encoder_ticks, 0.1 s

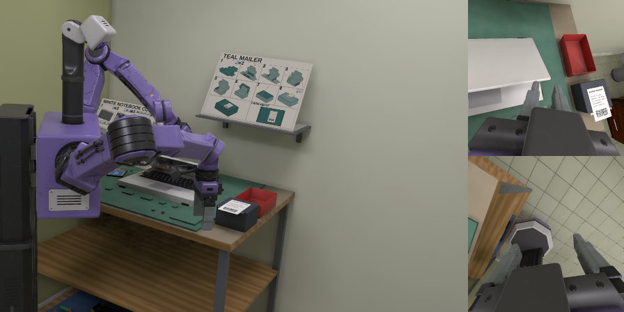R joints 152 55 33 124 -38 -88 74, 411 -249 956, 0 0 -100, 0 -100 0, 94. L joints 170 29 30 133 -69 -60 125, 475 196 1033, 62 18 -76, 44 -89 14, 25. Torso joints 682. Base. Camera 65 -1454 1486, 32 91 -26, 95 -30 10
3780,2675,2429,3459,1617,1046,2894,94,3981,2374,2385,3562,1262,1368,3465,25,682,0,0,2048

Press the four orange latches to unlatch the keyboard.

3780,2674,2428,3459,1616,1046,2894,94,3996,2589,2320,3551,1287,1246,3486,49,682,0,0,2048
